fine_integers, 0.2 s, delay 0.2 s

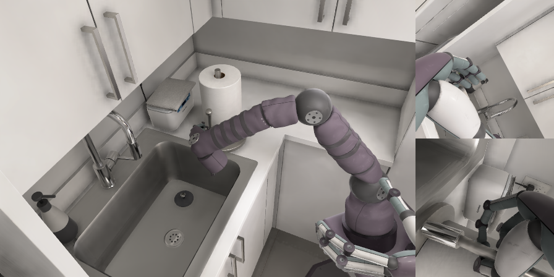R 441 -644 104, -63 -69 -35, 74 -67 0, 0, tips 17 37 117, 24 46 118, 7 38 65, -10 37 57, -23 36 52. L 384 46 513, 22 -98 0, -96 -21 16, 114, tips 15 24 137, 21 -109 141, 4 -109 141, -13 -110 136, -28 -111 118. Camera 663 267 975, -16 -70 -70, -95 31 -9
44075,-64444,10351,20619,9156,-14393,0,1654,3738,11748,2411,4556,11767,699,3780,6497,-950,3727,5689,-2342,3561,5160,38448,4583,51347,14198,-9679,12552,11420,1504,2438,13741,2106,-10926,14062,399,-10931,14050,-1255,-10999,13595,-2803,-11108,11814

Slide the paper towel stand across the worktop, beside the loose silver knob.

39196,-65007,10473,18894,10981,-13254,59,1864,4516,11256,2119,4257,11555,700,3789,6501,-949,3716,5647,-2341,3558,5162,38474,4751,51338,14194,-9669,12557,11420,1504,2438,13741,2106,-10926,14062,399,-10931,14050,-1255,-10999,13594,-2803,-11108,11814
